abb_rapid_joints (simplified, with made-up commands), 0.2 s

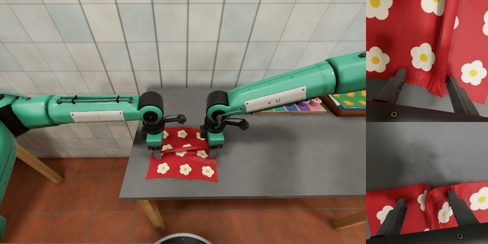R joints 109 29 -121 117 -85 64 -9, 480 -103 20, 0 -1 -100, -100 -3 0, 66. L joints 84 34 -92 118 83 -88 -4, 474 94 20, 0 1 -100, -100 -4 0, 66. Torso joints 524. Base. Head 0 46. Camera 136 0 516, 70 0 -72, 0 -100 0
T_ROB_R: MoveAbsJ [108.7,29.3,-120.5,117.5,-84.8,64.4,-9.1], v10, fine, tool0;
T_ROB_R: g_MoveTo 66.1;
T_ROB_L: MoveAbsJ [84.3,34.2,-92.3,117.7,82.9,-87.6,-3.8], v10, fine, tool0;
T_ROB_L: g_MoveTo 66.3;
Set_torso [524.2];
Set_base [0.0,0.0,0.0];
Set_head [0.1,45.7];

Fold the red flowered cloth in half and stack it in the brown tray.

Set_base [0.0,0.1,0.0];
